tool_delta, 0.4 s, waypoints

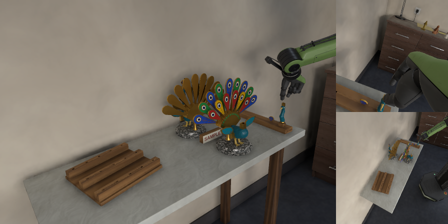R 469 376 1059, -12 95 28, 83 -6 55, 11, tips 15 28 125, 15 65 125, 7 44 75, -10 40 66. Base. Camera 1317, -2 37 93, 100 6 0

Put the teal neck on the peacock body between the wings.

R491495533501495504499t500500499i500501500r500500500 B500500500
